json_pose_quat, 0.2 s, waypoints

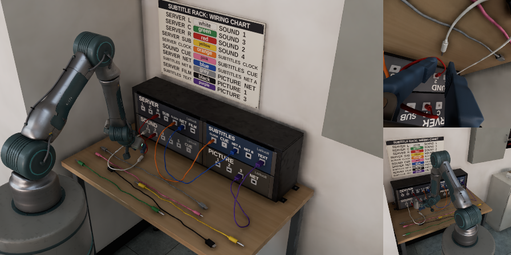R 594 -8 78, 65 19 -73, -11 98 16, 23. Base. Camera -738 -980 1170, 76 40 -52, 46 -89 -1
{"arm": {"position": [0.594, -0.008, 0.078], "rotation": [0.353, -0.021, 0.930, 0.096], "gripper": 0.023}, "base": [0.000, 0.000, 0.000]}

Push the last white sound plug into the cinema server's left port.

{"arm": {"position": [0.602, -0.006, 0.056], "rotation": [0.418, -0.017, 0.903, 0.097]}}
